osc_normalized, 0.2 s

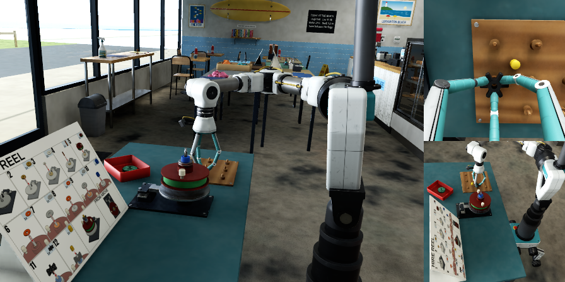R 498 -175 41, 0 0 -100, -35 -94 0, 20, tips 0 -17 198, 15 8 199, -13 8 198. Base. Camera 105 1030 540, 28 -92 -29, -95 -30 5

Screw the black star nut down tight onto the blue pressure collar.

[-0.002, 0.024, 0.245, 0.000, -0.002, -0.051, 0.95, 0.000, 0.000, 0.000, 0.000, 0.000, 0.000, 0.000, 0.000, 0.000, 0.000, 0.000, 0.000]
